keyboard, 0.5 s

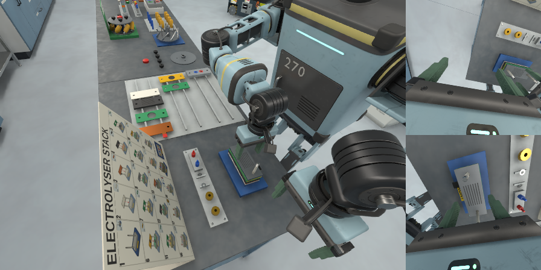R 180 506 359, 0 100 -1, -94 0 -35, 66. L 211 393 112, 0 100 0, -36 0 93, 110. Base. Camera 619, 4 76 64, 100 -6 0

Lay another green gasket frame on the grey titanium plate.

R> a69 r34 w50 e11
